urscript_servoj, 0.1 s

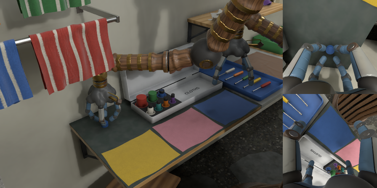R joints -20 -9 -8 124 -1 -115 -63, 402 -64 950, 0 0 -100, 0 100 0, 195, tips 0 -110 179, 109 0 179, 0 109 179, -109 0 179. L joints -13 29 61 72 -22 -85 -79, 649 491 822, 7 0 -100, -82 58 -6, 41, tips 0 31 179, 31 0 179, 0 -30 179, -31 0 179. Torso joints 567. Base. Camera -261 929 1541, 70 -50 -52, -60 -80 -5
servoj([-0.3518, -0.1553, -0.1372, 2.1629, -0.0243, -2.0080, -1.0938]) # right
rq_move(0) # right
set_thumb([0.000, -0.110, 0.179]) # right
set_index([0.109, 0.000, 0.179]) # right
set_middle([0.000, 0.109, 0.179]) # right
set_ring([-0.109, 0.000, 0.179]) # right
servoj([-0.2304, 0.5024, 1.0615, 1.2598, -0.3848, -1.4758, -1.3704]) # left
rq_move(201) # left
set_thumb([0.000, 0.031, 0.179]) # left
set_index([0.031, 0.000, 0.179]) # left
set_middle([0.000, -0.030, 0.179]) # left
set_ring([-0.031, 0.000, 0.179]) # left
set_torso([0.567])
set_base([0.000, 0.000, 0.0000])

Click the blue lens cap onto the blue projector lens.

servoj([-0.3517, -0.1548, -0.1372, 2.1643, -0.0242, -2.0100, -1.0938]) # right
servoj([-0.2255, 0.5053, 1.0706, 1.2327, -0.3888, -1.4466, -1.3725]) # left
set_middle([0.000, -0.031, 0.179]) # left
set_base([0.000, 0.000, -0.0001])
